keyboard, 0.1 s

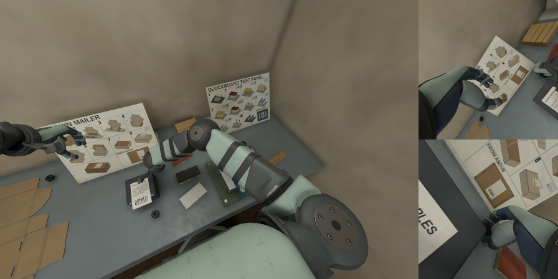R -270 676 328, 0 100 0, -54 1 84, 25, tips 13 20 104, 20 58 105, 5 59 105, -8 35 49. L -389 347 227, 0 100 1, 23 1 -97, 36, tips 12 -15 104, 20 -63 105, 6 -63 105, -8 -34 55. Base. Head -23 53. Camera 695, 0 80 61, 100 0 0

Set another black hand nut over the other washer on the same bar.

R> x15 thumb -1 -3 2 index 0 2 1 middle 0 2 1 ring 0 1 -2 L> x1
